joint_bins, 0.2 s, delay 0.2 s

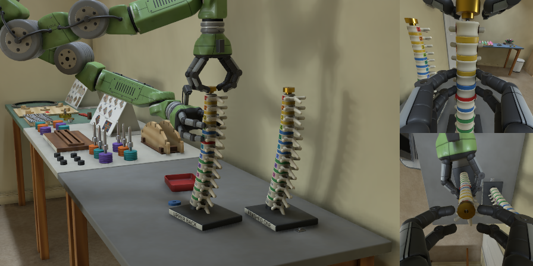R joints 13 30 64 15 53 -139 32, 621 -323 351, 0 0 -100, 99 15 0, 36, tips 18 -26 130, 18 26 130, -18 26 131, -18 -25 130. L joints -29 32 23 15 109 -50 -5, 615 -296 248, 30 -94 -17, -95 -30 0, 29, tips 19 22 146, 18 -23 146, -18 -24 146, -18 23 146. Torso joints 770. Base. Camera 213 -1713 520, 25 95 -19, 97 -26 -1

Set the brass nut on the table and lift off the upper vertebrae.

127 121 135 129 131 124 216 72 128 128 128 128 128 128 128 128 128 128 128 128 128 129 127 128 128 128 127 28 128 128 128 128 128 128 128 128 128 128 128 128 128 128 128 128
